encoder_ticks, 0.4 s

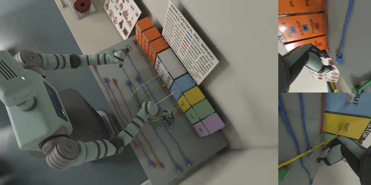R joints 35 16 -25 64 -6 -83 41, 585 -313 871, 2 -77 -64, 100 2 0, 18, tips 13 18 105, 13 61 106, 5 36 62. L joints 33 16 -23 66 -6 -84 40, 579 322 871, 0 77 -64, -100 1 0, 18, tips 13 -18 105, 13 -61 106, 5 -36 62. Torso joints 344. Base. Camera 304 -387 2058, 16 28 -95, 88 -48 1
2442,2231,1766,2780,1978,1105,2515,18,13,18,105,13,61,106,5,36,62,2426,2235,1783,2801,1976,1097,2507,18,13,-18,105,13,-61,106,5,-36,62,344,0,0,2048

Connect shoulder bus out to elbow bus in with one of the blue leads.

2449,2220,1752,2723,1952,1138,2545,15,13,20,105,13,59,106,5,37,62,2430,2229,1766,2749,1952,1137,2531,13,13,-23,104,13,-56,105,5,-36,62,344,0,0,2048
